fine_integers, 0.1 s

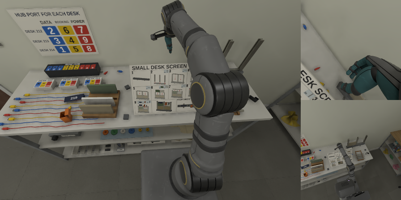R 584 22 335, -2 -21 -98, 100 -2 -1, 22, tips 12 22 104, 18 56 106, 4 57 105. Base. Camera 14 154 694, 59 -4 -81, -6 -100 0
58436,2227,33499,21365,20991,-2395,2235,1246,2171,10450,1789,5643,10564,362,5689,10538,0,0,0

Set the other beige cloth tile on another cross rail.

58359,2292,33540,21360,20984,-2394,2235,1255,2177,10451,1792,5638,10566,367,5655,10536,-2046,5950,-13
